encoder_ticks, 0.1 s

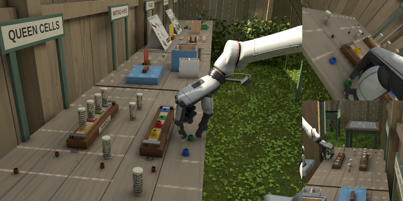R joints 42 -16 127 23 69 -104, 433 -148 28, 3 2 -100, 91 41 4, 15, tips 22 40 177, 22 91 178, 9 62 105, -14 57 94, -31 56 84. Torso joints 301. Camera 365 719 471, 21 -91 -36, -97 -23 0
2525,1865,3490,2312,2838,861,15,22,40,177,22,91,178,9,62,105,-14,57,94,-31,56,84,301

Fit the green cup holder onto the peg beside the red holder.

2526,1867,3496,2318,2831,856,10,22,44,177,22,87,178,9,62,105,-14,57,94,-30,56,84,301
